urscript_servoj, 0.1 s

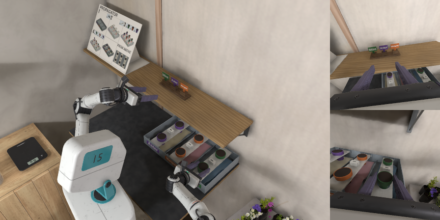R joints 120 28 -117 121 -144 64 104, 581 -49 976, 89 19 -42, 22 -98 0, 57. L joints 137 50 -72 105 -104 103 56, 478 273 1304, 89 13 -43, 14 -99 0, 76. Torso joints 239. Base. Camera -77 -660 2153, 43 61 -66, 82 -57 -1
servoj([2.0943, 0.4965, -2.0451, 2.1123, -2.5210, 1.1107, 1.8119]) # right
rq_move(142) # right
servoj([2.3880, 0.8652, -1.2542, 1.8242, -1.8178, 1.8003, 0.9693]) # left
rq_move(103) # left
set_torso([0.239])
set_base([0.000, 0.000, 0.0000])

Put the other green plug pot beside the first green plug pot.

servoj([2.0768, 0.4916, -2.0583, 2.1156, -2.5497, 1.1141, 1.8326]) # right
rq_move(151) # right
servoj([2.3875, 0.8657, -1.2542, 1.8252, -1.8179, 1.8002, 0.9699]) # left
